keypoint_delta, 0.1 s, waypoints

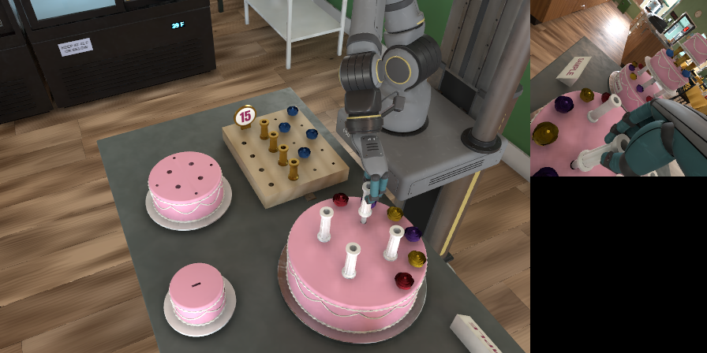R 184 618 579, 0 100 -1, 12 -1 -99, 10, tips 12 27 104, 20 47 105, 5 51 105. Base. Camera 1571, -1 70 71, 100 2 0

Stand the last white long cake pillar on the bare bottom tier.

R501511499502500495499501514t502517494i499493497m500492497 B500499500
